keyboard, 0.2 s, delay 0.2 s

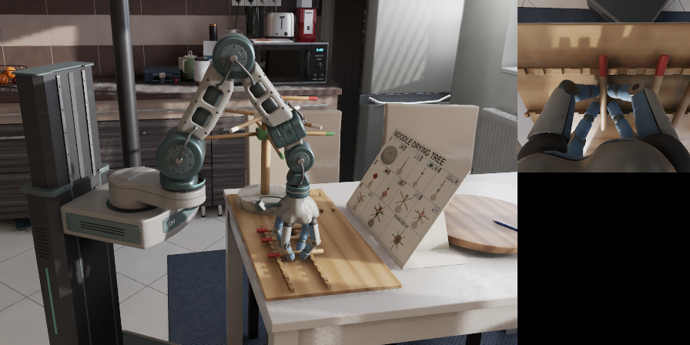R 106 653 1215, 1 100 0, 56 0 83, 26, tips 0 -22 158, 22 0 157, 0 23 158, -22 0 157. Base. Camera 1439, 0 34 94, 100 -1 0

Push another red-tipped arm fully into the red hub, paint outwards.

> x21 thumb 0 2 -2 index -5 0 -3 middle 0 -5 -3 ring 5 0 -4
